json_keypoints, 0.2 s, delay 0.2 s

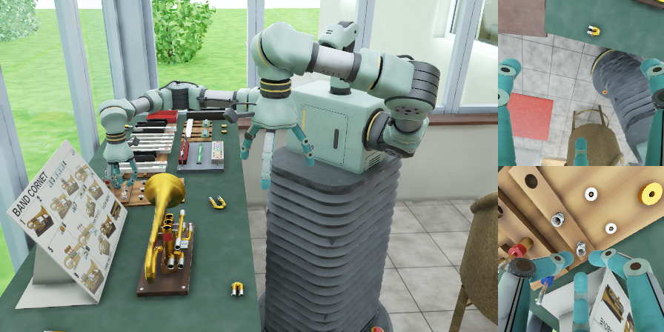R 502 -511 77, 0 0 -100, 23 97 0, 23, tips 0 -19 146, 17 9 146, -17 10 146. L 516 152 361, 0 0 -100, 0 -100 0, 142, tips 0 82 147, 71 -41 147, -71 -41 147. Base. Camera 1134 663 735, -66 -62 -43, -69 73 0
{"right": {"points": [501.5, -511.8, 196.8, 496.6, -532.2, 76.7, 506.4, -490.2, 76.9], "thumb": [0.0, -19.5, 146.1], "index": [17.1, 9.4, 146.4], "middle": [-17.1, 9.8, 146.4]}, "left": {"points": [516.6, 151.6, 481.0, 516.4, 70.6, 360.9, 516.4, 232.7, 361.0], "thumb": [0.0, 82.0, 146.6], "index": [71.1, -41.0, 146.5], "middle": [-71.1, -41.0, 146.5]}, "base": [0.0, 0.0, 0.000]}

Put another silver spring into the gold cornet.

{"right": {"points": [502.0, -510.2, 178.2, 497.2, -530.8, 58.1, 507.0, -488.6, 58.3], "thumb": [0.0, -18.8, 146.1], "index": [16.9, 9.2, 146.4], "middle": [-16.7, 9.4, 146.4]}, "left": {"points": [516.5, 151.5, 481.0, 516.3, 70.5, 361.0, 516.3, 232.6, 361.1]}, "base": [0.1, 0.0, 0.000]}
